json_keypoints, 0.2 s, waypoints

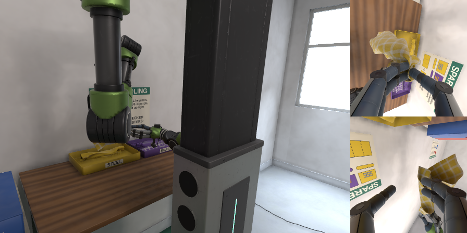R 473 -78 1053, 58 81 14, -80 59 -13, 49, tips 0 -34 145, 12 33 147, -12 33 146. L 452 56 1262, 48 0 -88, 88 4 48, 0, tips 0 10 144, 12 -7 147, -12 -7 146. Base. Camera -429 453 1344, 73 -66 -21, -66 -75 4
{"right": {"points": [404.0, -174.3, 1036.2, 500.8, -98.1, 1057.3, 445.6, -57.1, 1048.1], "thumb": [0.0, -33.9, 145.4], "index": [11.5, 32.6, 146.9], "middle": [-11.5, 32.6, 146.5]}, "left": {"points": [394.8, 56.2, 1367.2, 460.9, 56.4, 1266.6, 443.3, 55.7, 1257.0], "thumb": [0.0, 9.6, 143.9], "index": [11.5, -6.8, 147.1], "middle": [-11.5, -6.6, 146.3]}, "base": [0.0, 0.0, 0.000]}

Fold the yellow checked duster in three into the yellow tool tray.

{"right": {"points": [422.7, -167.2, 1018.5, 507.5, -84.0, 1057.0, 447.6, -49.2, 1051.3], "thumb": [0.0, -34.0, 145.4], "index": [11.5, 32.7, 146.8], "middle": [-11.5, 32.7, 146.4]}, "left": {"points": [393.8, 49.9, 1374.2, 459.9, 50.0, 1273.5, 442.4, 49.3, 1264.0], "thumb": [0.0, -13.3, 131.3], "index": [11.5, 14.4, 135.9], "middle": [-11.5, 12.4, 136.4]}, "base": [0.0, -0.1, 0.000]}
